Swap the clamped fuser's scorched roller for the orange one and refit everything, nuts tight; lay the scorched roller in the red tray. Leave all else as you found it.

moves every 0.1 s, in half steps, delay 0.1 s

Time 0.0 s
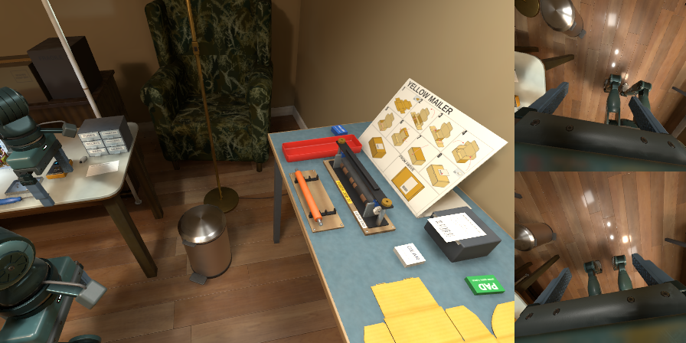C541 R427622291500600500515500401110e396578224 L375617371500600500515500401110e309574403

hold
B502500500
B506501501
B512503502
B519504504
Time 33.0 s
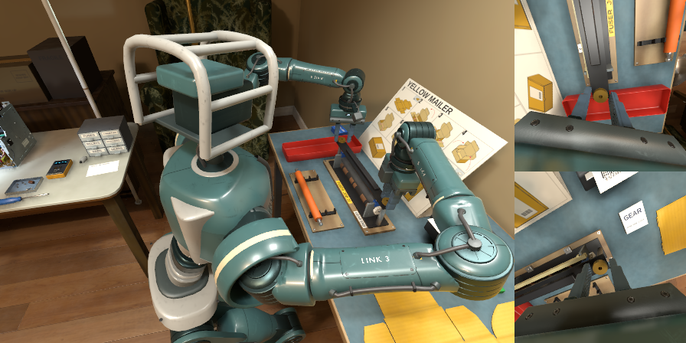C541 R587644379500600500486500401033e576593305 L572644453501600501404501529032e501586478

R500500500500610500500 L500500500500612500500
R500500500500610500500 L498502501500610500500
R500500500500610500500 L500500500502610499500
R500500500500608500500e492478502 L501500502502610499500e502508504
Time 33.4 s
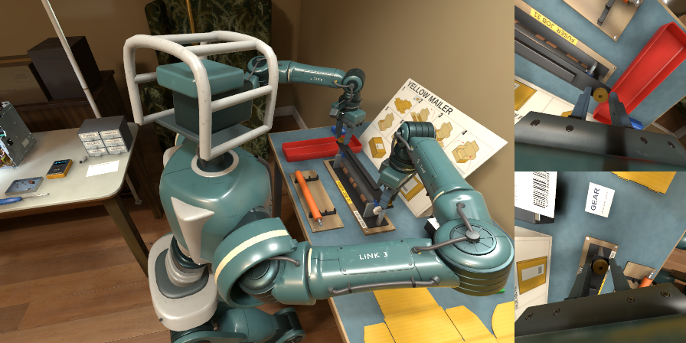C541 R587644379500600500417500444033e574589305 L572644453500600500458500591032e501590479

R498500501500608500500 L500500500501610502500
R498500501500610500500 L500500500501610502500
R501500502500610500500 L500502500500612500500
R502500499500610500500 L500500500500612500500
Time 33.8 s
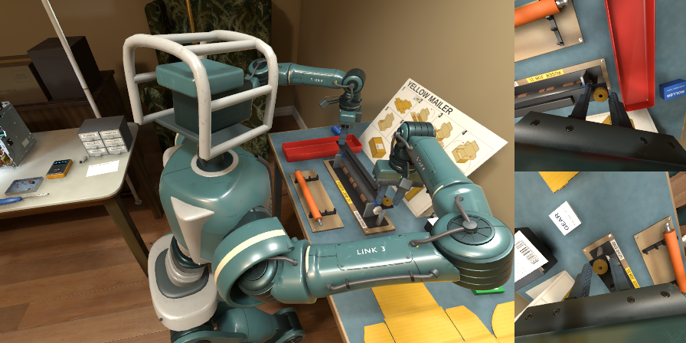C541 R586644379500600500403500523033e573585305 L572644453500600501539499592032e502592480

R500498500500610500500e488476504 L500500500502610499500e501506502
R500500500500610500500 L500500500502610499500
R500500500500610500500 L500500500500610500500
R500500500500610500500 L500500500501610502500
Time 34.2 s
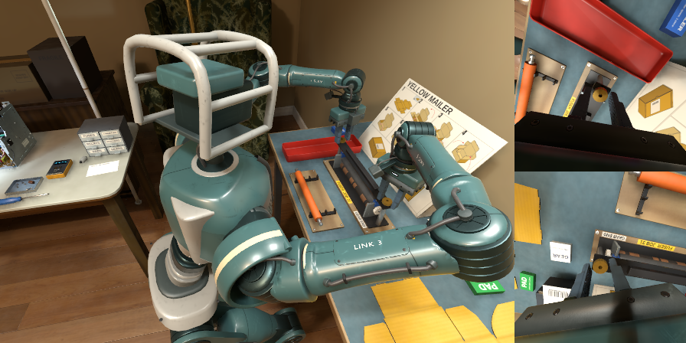C541 R587644379500600501452500588033e571581306 L572643453501600501595499532032e502595481

R500500500500610500500e486472507 L500500500503612501500
R498500501500608500500 L500500500500612500500
R500500500500610500500 L500500500500610500500e503506501
R500500500500594500487 L500500500500594500487
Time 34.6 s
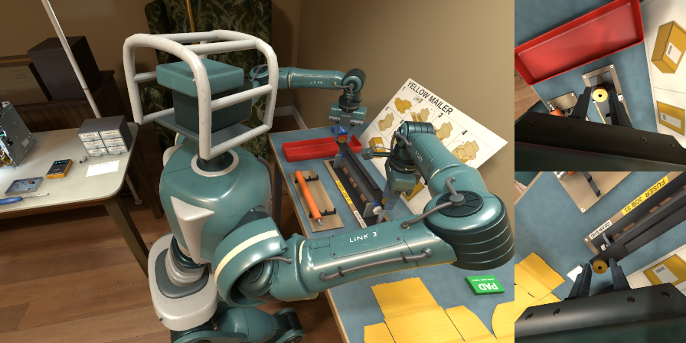C541 R587644379500600501532499595033e568576307 L572643453501600501587500451032e503597481

R500498500500518500500 L500500500500518500500
R500500500500436500500 L500500500500436500500
R501500502500396500500 L500500500500396500500e498486496
R500500500500390500500 L500500500500388500500
